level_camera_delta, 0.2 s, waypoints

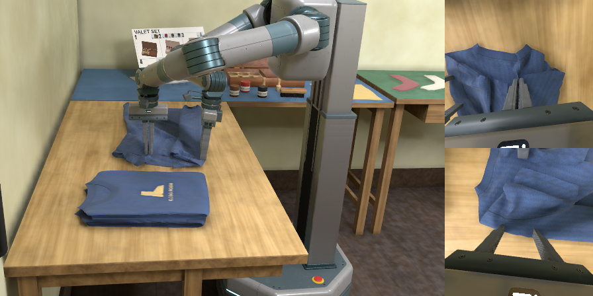R -32 694 1700, -11 99 -1, -3 0 100, 79. L -221 690 1676, 0 100 0, -99 0 -11, 4. Base. Camera 710, 2 37 93, 100 -5 0

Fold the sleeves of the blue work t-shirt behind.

R500501500500500500500 L501503500501500494510 B500500500
